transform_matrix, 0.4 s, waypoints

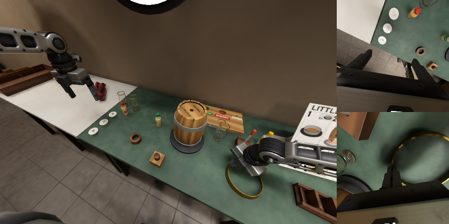R 377 -244 24, 19 13 -97, -79 -56 -23, 3. L 470 451 253, 0 0 -100, 0 -100 0, 110. Base. Camera 121 13 549, 72 12 -69, 16 -99 0
right matrix: 0.578 -0.794 0.186 0.377 -0.816 -0.564 0.129 -0.244 0.002 -0.227 -0.974 0.024; gripper: 0.003
left matrix: 1.000 0.001 0.000 0.470 0.001 -1.000 0.000 0.451 0.000 0.000 -1.000 0.253; gripper: 0.110
base: 0.000 0.000 0.000

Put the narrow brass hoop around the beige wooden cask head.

right matrix: 0.578 -0.794 0.187 0.377 -0.816 -0.564 0.129 -0.244 0.003 -0.227 -0.974 0.037; gripper: 0.000
